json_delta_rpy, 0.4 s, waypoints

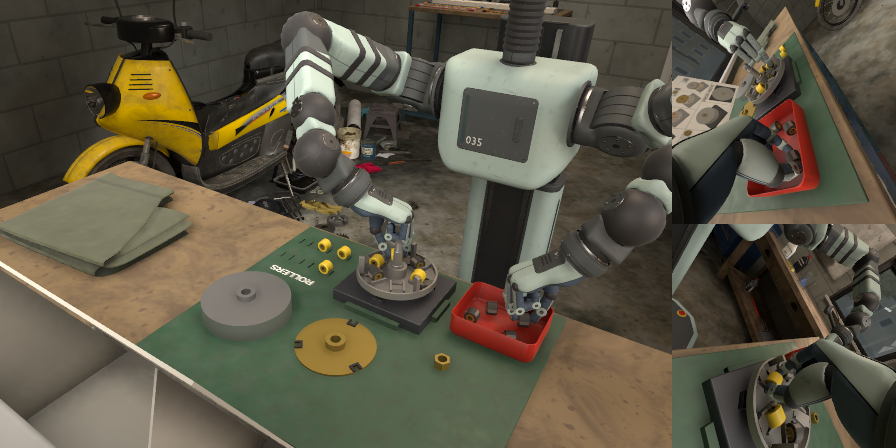R 477 -15 65, -1 18 -98, -45 88 17, 5, tips 15 27 105, 14 51 106, 5 38 53, -9 37 47. L 469 192 29, 0 0 -100, -43 90 0, 7, tips 12 -25 104, 13 -52 105, 6 -38 53, -9 -36 47. Base. Camera 1122 313 519, -72 -49 -49, -57 82 1

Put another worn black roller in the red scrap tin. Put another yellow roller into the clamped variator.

{"right": {"position": {"x": -0.2, "y": 0.3, "z": -1.6}, "rotation": {"roll": 0.1, "pitch": 0.1, "yaw": 0.0}, "grip": 0.13, "thumb": {"thumb_x": 0.6, "thumb_y": -5.4, "thumb_z": -0.1}, "index": {"index_x": 0.1, "index_y": 5.1, "index_z": -1.1}, "middle": {"middle_x": 0.0, "middle_y": -0.5, "middle_z": 1.5}, "ring": {"ring_x": 0.0, "ring_y": 0.1, "ring_z": 0.0}}, "left": {"position": {"x": 0.8, "y": -0.5, "z": 20.7}, "grip": 0.17, "thumb": {"thumb_x": 0.0, "thumb_y": 5.1, "thumb_z": 0.0}, "index": {"index_x": -1.0, "index_y": -6.2, "index_z": 0.0}, "middle": {"middle_x": 0.0, "middle_y": 1.6, "middle_z": 5.1}, "ring": {"ring_x": 0.0, "ring_y": 1.6, "ring_z": 4.6}}, "base": {"forward": 0.0, "left": 0.2, "turn_left": 0.0}}
